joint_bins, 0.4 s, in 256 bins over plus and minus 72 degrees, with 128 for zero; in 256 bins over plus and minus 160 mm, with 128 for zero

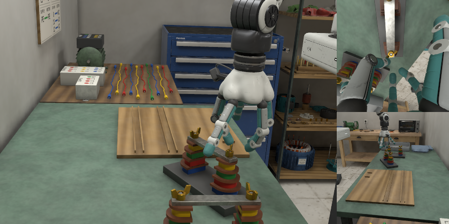R joints -39 33 110 0 36 -114, 446 318 148, 0 0 -100, -89 45 0, 30, tips 0 -23 146, 112 -36 130, 13 18 145, -14 19 146, -113 -36 129. Torso joints 763. Base. Camera 671 1071 451, -9 -95 -31, -100 9 4

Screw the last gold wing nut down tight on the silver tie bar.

133 128 128 128 128 123 39 128 131 128 128 128 129 127 127 128 129 126 128 128 128 128 128 128 128 128
